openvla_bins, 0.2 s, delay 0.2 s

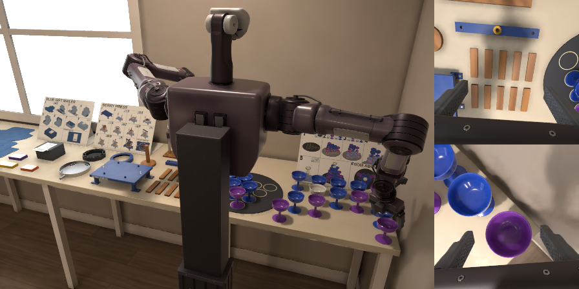R 660 284 1250, 35 75 56, 52 34 -78, 96. L -163 -75 1673, 0 91 41, 94 13 -30, 110. Base. Camera 877, -1 -91 -41

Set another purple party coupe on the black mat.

128 135 131 128 128 128 152 128 128 128 128 128 128 255 128 128 128
